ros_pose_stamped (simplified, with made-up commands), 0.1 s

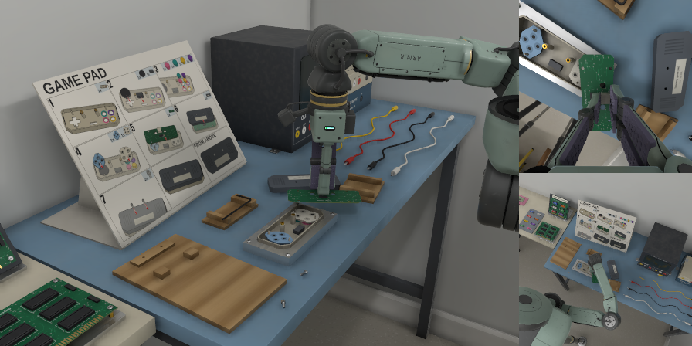R 572 -104 66, 1 0 -100, 56 -83 0, 13. Base. Camera 152 703 487, 52 -75 -41, -82 -57 0
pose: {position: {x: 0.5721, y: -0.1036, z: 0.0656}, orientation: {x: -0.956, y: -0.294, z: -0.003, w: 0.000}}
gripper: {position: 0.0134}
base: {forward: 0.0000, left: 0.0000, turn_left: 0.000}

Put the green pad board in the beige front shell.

pose: {position: {x: 0.5784, y: -0.0741, z: 0.0656}, orientation: {x: -0.900, y: -0.437, z: -0.004, w: 0.004}}
gripper: {position: 0.0084}
base: {forward: 0.0000, left: 0.0001, turn_left: 0.000}
